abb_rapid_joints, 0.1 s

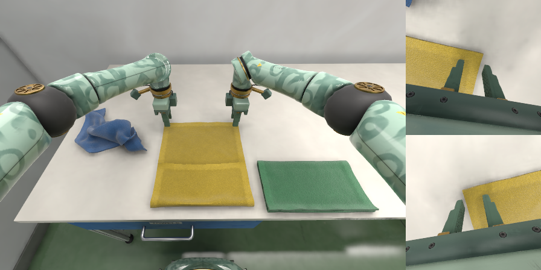R joints 88 11 -93 48 -122 97 98, 612 -124 839, -5 1 -100, -100 -1 5, 34. L joints 87 13 -92 50 116 -97 -24, 611 135 839, -5 -1 -100, 100 0 -5, 34. Torso joints 293. Base. Head 0 52. Camera 160 0 1322, 62 0 -79, 0 -100 0
T_ROB_R: MoveAbsJ [87.6,11.2,-93.4,48.0,-121.8,96.6,97.5], vmax, fine, tool0;
T_ROB_R: g_MoveTo 34.0;
T_ROB_L: MoveAbsJ [87.0,13.1,-92.0,49.6,115.8,-97.2,-23.7], vmax, fine, tool0;
T_ROB_L: g_MoveTo 34.0;
Set_torso [293.3];
Set_base [0.0,0.0,0.0];
Set_head [0.0,52.0];

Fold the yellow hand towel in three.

T_ROB_R: MoveAbsJ [86.8,10.4,-93.4,46.1,-121.8,95.7,96.9], vmax, fine, tool0;
T_ROB_L: MoveAbsJ [86.3,12.7,-91.9,48.6,115.1,-96.4,-24.6], vmax, fine, tool0;
Set_head [-0.2,52.0];
